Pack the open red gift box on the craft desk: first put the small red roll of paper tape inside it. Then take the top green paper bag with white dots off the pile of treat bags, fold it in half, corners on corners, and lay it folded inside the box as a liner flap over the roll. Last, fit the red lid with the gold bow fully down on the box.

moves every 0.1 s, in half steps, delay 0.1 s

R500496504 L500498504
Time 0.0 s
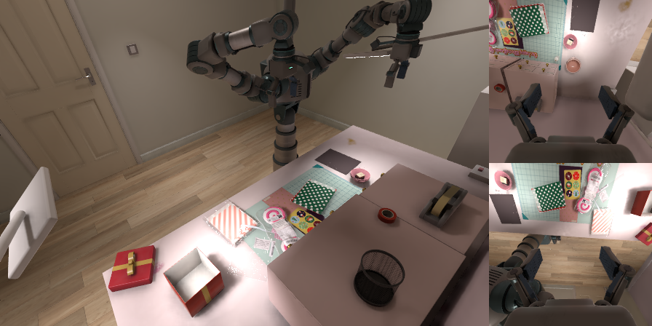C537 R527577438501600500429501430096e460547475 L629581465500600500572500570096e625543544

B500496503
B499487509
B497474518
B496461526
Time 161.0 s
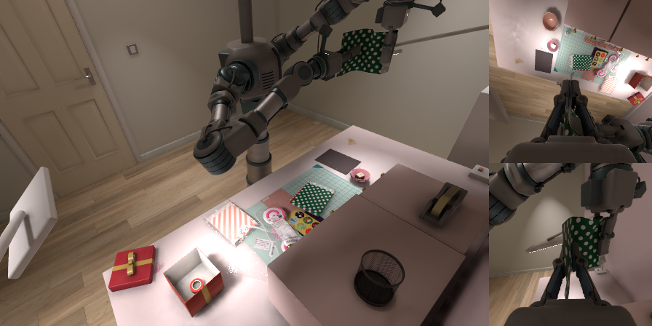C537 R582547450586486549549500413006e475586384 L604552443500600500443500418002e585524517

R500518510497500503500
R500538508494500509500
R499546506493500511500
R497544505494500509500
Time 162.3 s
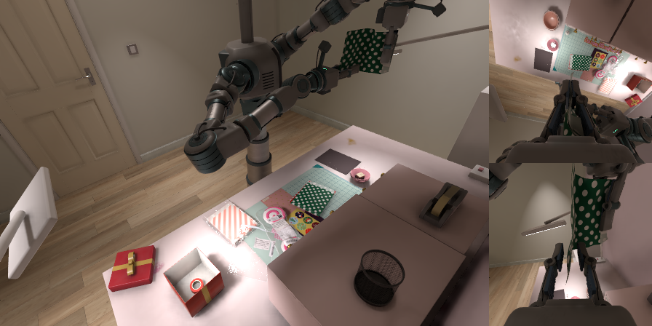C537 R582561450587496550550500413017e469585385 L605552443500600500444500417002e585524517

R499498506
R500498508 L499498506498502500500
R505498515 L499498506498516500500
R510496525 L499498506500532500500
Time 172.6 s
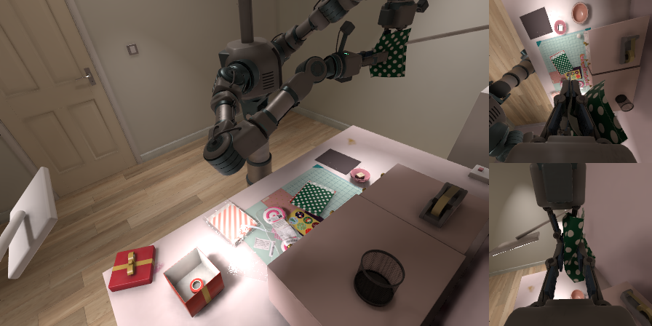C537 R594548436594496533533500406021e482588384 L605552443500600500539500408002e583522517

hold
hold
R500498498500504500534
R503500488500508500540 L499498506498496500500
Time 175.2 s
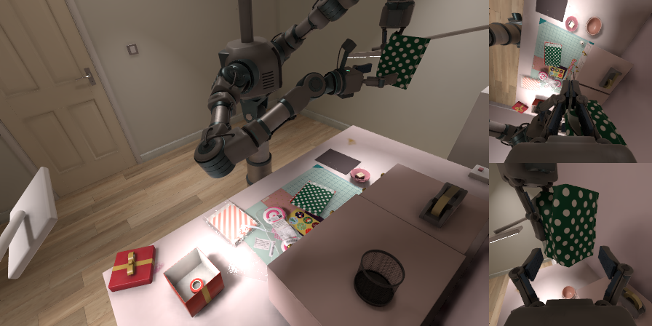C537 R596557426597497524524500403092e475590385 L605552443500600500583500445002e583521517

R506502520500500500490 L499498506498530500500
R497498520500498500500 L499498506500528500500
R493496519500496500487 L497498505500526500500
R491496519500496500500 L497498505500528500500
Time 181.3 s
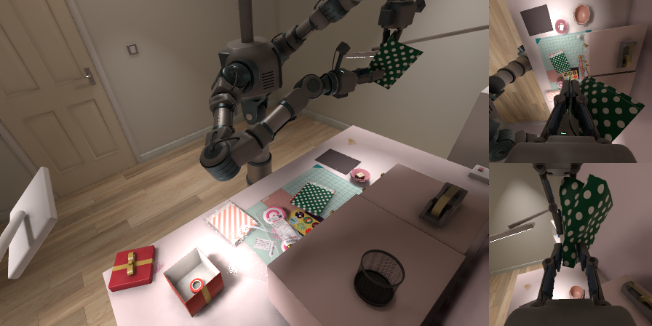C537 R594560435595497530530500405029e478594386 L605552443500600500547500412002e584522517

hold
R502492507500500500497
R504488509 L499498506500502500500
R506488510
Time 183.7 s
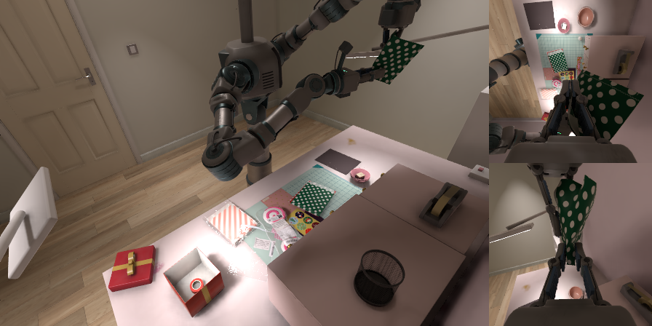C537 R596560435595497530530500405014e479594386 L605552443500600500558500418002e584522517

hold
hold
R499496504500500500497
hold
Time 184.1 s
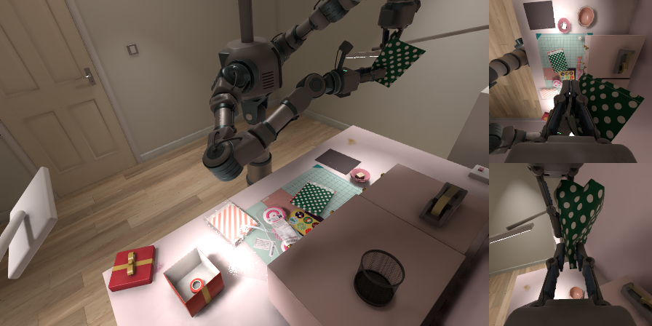C537 R596559435595496530530500405020e480594386 L605552443500600500558500418002e584522517

hold
hold
hold
R495492503498500500511 L499496506500506500500
R495486503498500500512 L499498506500510500500
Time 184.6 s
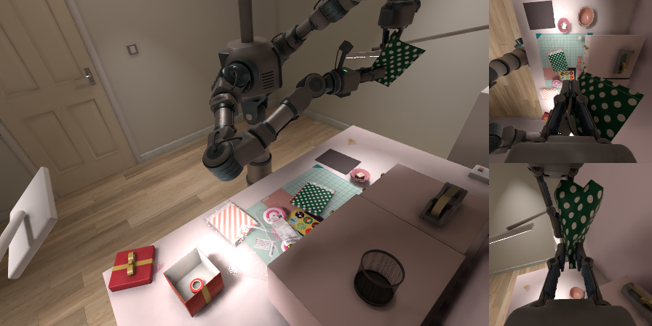C537 R596559435595496530530500405018e480594386 L605552443500600500557500418002e584522517

R497474503 L497498505498508500500
R499466504 L499498506498504500500
R501460504 L499496506500502500500
R501462504500500500490 L499498506500504500500
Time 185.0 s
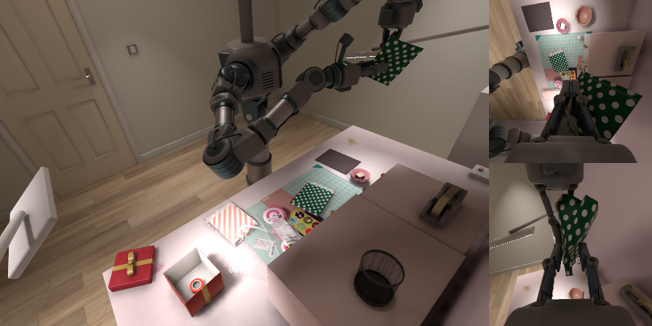C537 R595554435595497530530499405029e480592385 L605552443500600500553500415002e584522518

R499472506 L497500505500506500500
R498484510 L499498506500508500500
R495490511 L497498505500510500500
R495492513500500500492 L497498505500512500500e488504489
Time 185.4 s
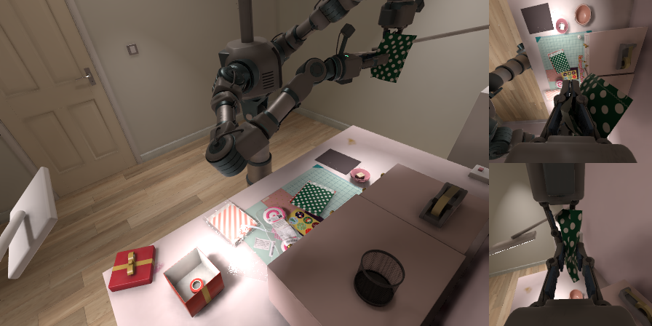C537 R595549436595497530530500405020e483589385 L605552443500600500549500413002e584522517

R497494514 L499500506500516500500
R497492514 L499498506500518498500
R497494514 L499498506500520500500
R497494514 L499500506500520500500
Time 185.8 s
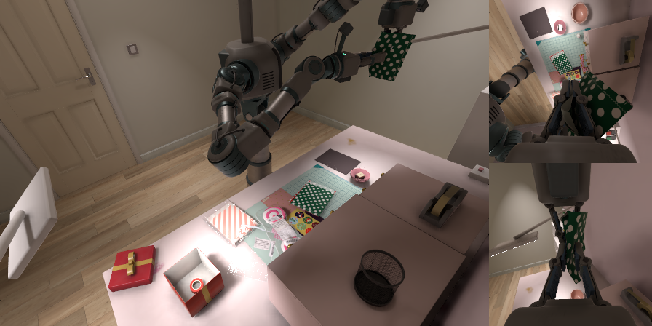C537 R595549438595497530530500405012e484590385 L605552443500600500538500407002e583522517

hold
L497500505500504498500
R499496506
hold
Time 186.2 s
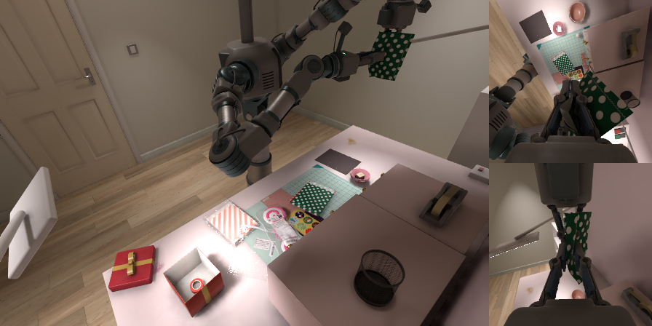C537 R594549438595497530530500405012e485590385 L605552443500600500531500405002e583522517

hold
R499498504500500500496 L499498504
R497498503
R495498503
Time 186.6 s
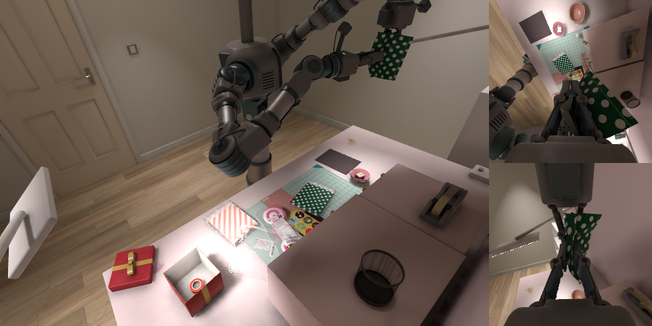C537 R594549439595497530530500405008e485590385 L605552443500600500531500405002e583522517

R495498503500500500497
hold
hold
R494496501
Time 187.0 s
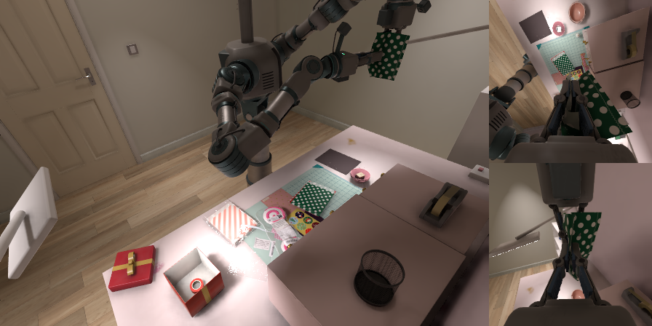C537 R594549439595497530530500405003e484590385 L605552443500600500531500405002e583522517

R490496500500500500505 L500498508500500500510
R490496500 L500498508500500500508
R493498502498500500497
hold
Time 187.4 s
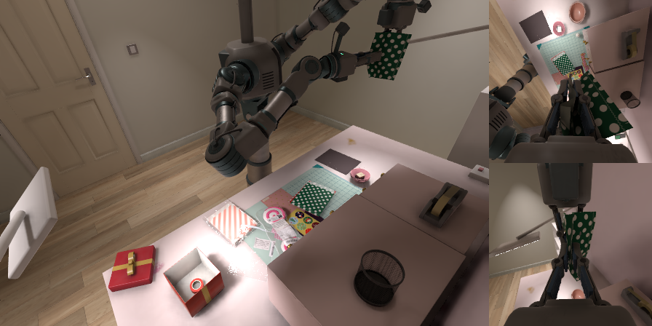C537 R592549438595496530530500405006e482589385 L605552443500600500531500405009e583522517

L499498506498500500509
R499498504500500500505
L499496506500500500500
hold
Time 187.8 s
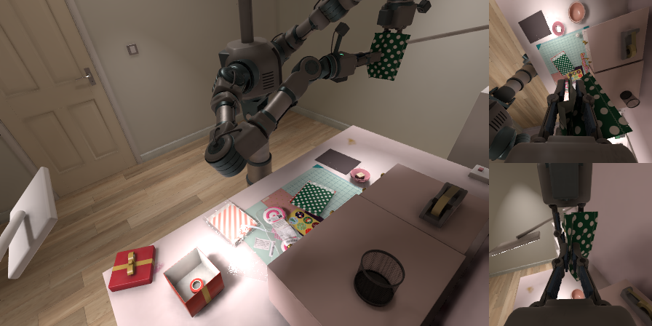C537 R593549438595496530530499405005e482589385 L605552443500600500531500405018e584522518

R497498503
R487508501
R478516499
R472520497 L497498505
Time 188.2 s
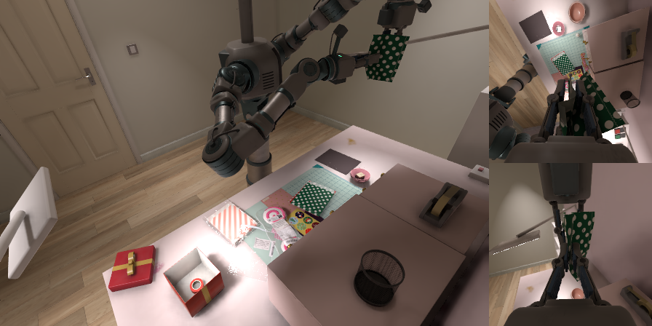C537 R591550438595496530530500405005e480589385 L605552443500600500531500405018e583522517

R472520495
R472520495
R474518496
R485512501
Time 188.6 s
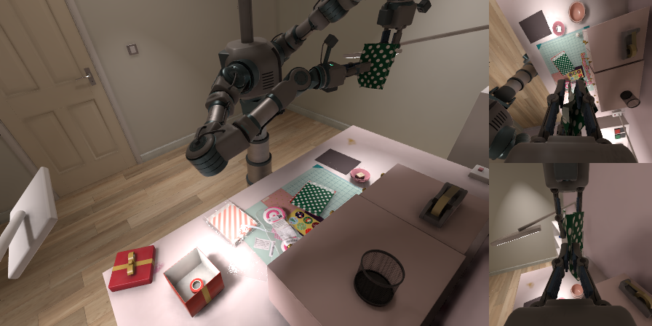C537 R585555436595496530530500405005e470588385 L605552443500600500531500405018e583522517

R495502505
hold
hold
R493506502
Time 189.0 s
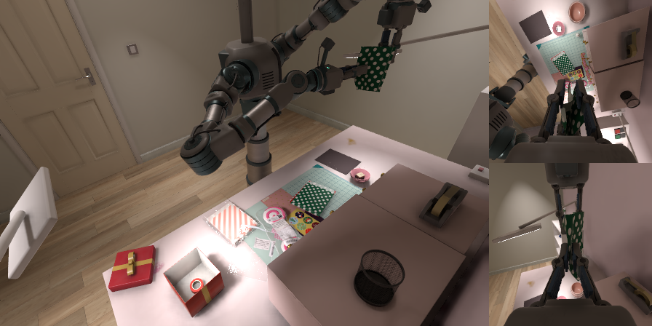C537 R584556435595496530530499405005e466587385 L605552443500600500531500405018e583522517

R485516501
R482518500
R483516502 L497498505500500500527
R491510504
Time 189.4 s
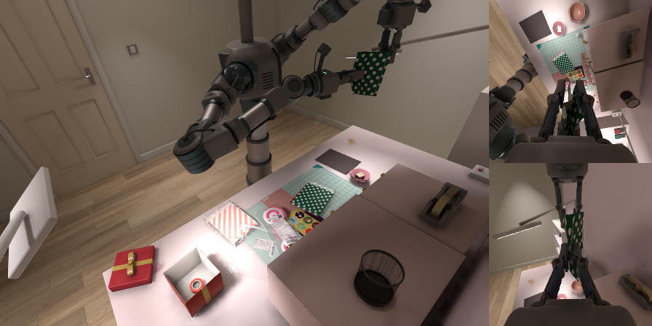C537 R581560435595496530530499405005e461586386 L605552443500600500531500405019e583522517

hold
hold
L499498506500500500529
hold
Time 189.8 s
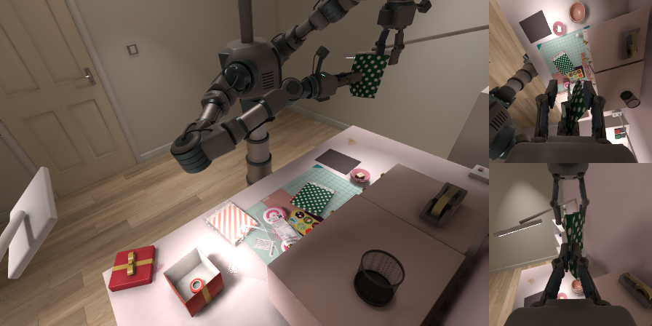C537 R581561435595496530530499405005e460586387 L605552443500600500531500405048e583522517

hold
hold
hold
hold
R528496511
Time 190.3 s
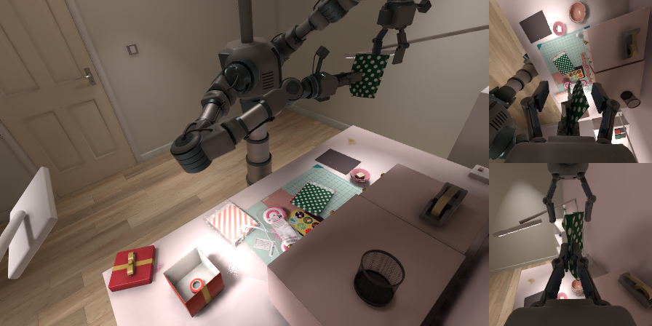C537 R581561435595496530530499405005e460586386 L605552443500600500531500405074e583522517

R558496522
R574496528
R574496528
R569496529
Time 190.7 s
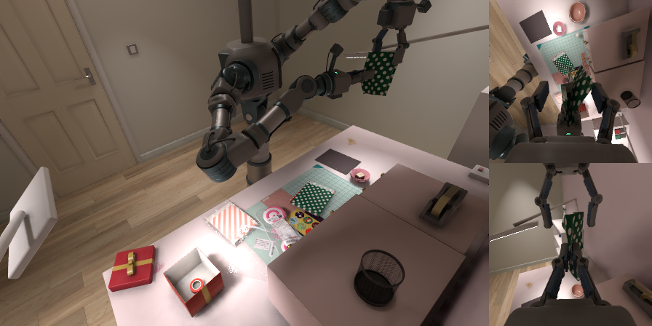C537 R593561438595496531531500405005e475595386 L605552443500600500531500405074e583523517

R563496527
R539496518
hold
hold
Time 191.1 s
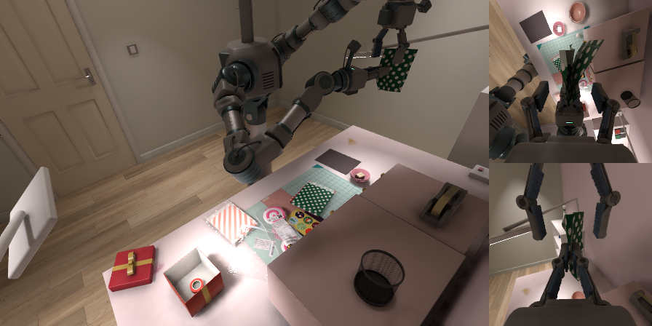C537 R604561442595496531531499405005e492601389 L605552443500600500531500405074e583522517

L495498503498500500478
hold
L501498506500500500500
hold
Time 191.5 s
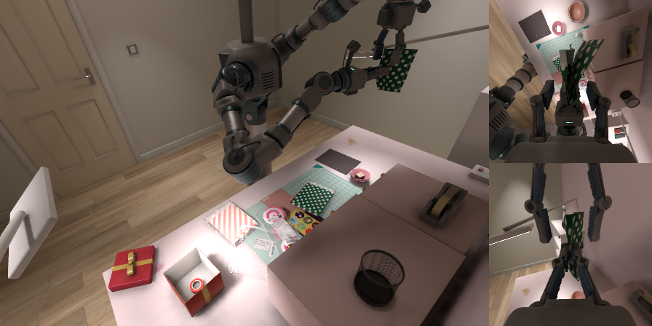C537 R604561442595496530530499405005e492601388 L605552443500600500531500405053e583522517

L499498506
hold
L497498505500500500478
hold
hold
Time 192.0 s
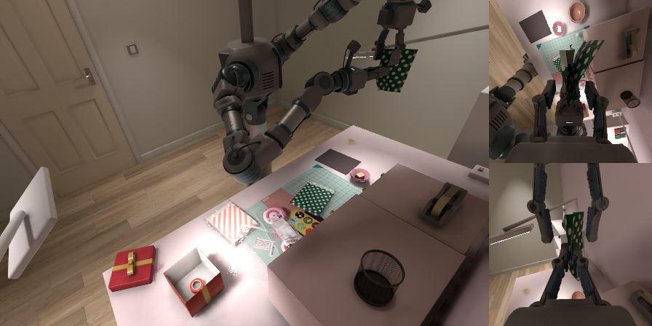C537 R604561442595496530530500405005e492601389 L605552443500600500531500405048e583522517

hold
hold
hold
L499498506500500500479
hold
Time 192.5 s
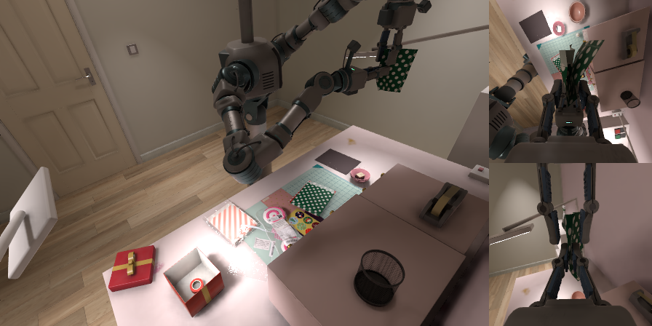C537 R604561442595496530530500405005e492601389 L605552443500600500531500405030e583522517

hold
hold
L497498505498500500497
hold
